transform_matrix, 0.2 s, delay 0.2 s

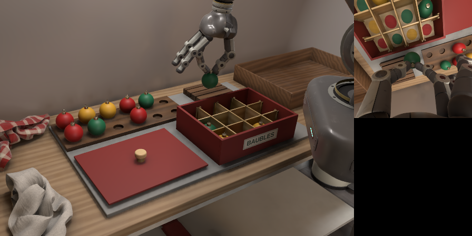R 399 -403 187, 9 3 -100, 91 41 9, 8, tips 0 -17 176, 30 110 168, 0 14 178, -30 110 169. Base. Camera 308 712 628, 15 -86 -49, -98 -19 3
matrix: -0.413 0.906 0.086 0.399 0.911 0.412 0.034 -0.403 -0.005 0.092 -0.996 0.187; gripper: 0.008; thumb: 0.000 -0.017 0.176; index: 0.030 0.110 0.168; middle: 0.000 0.014 0.178; ring: -0.030 0.110 0.169
base: 0.000 0.000 0.000

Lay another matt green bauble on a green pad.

matrix: -0.414 0.907 0.078 0.336 0.910 0.412 0.034 -0.388 -0.001 0.085 -0.996 0.175; gripper: 0.000; thumb: 0.000 -0.013 0.175; middle: 0.000 0.009 0.176; ring: -0.030 0.110 0.168
